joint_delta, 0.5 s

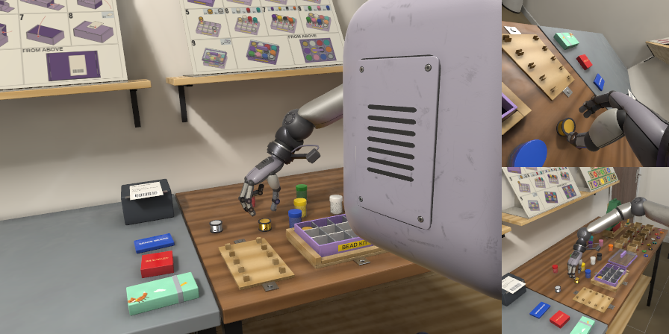R joints 98 42 55 77 -37 -42 -69, 553 -128 50, 0 0 -100, 28 96 0, 37, tips 12 14 104, 20 64 105, 5 64 106, -8 33 55. Torso joints 764. Base. Camera -136 309 367, 83 -50 -26, -53 -85 -7

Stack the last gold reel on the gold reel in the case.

R469496504485505515476499t500500500i500500500m500500500r500500500 B500500500
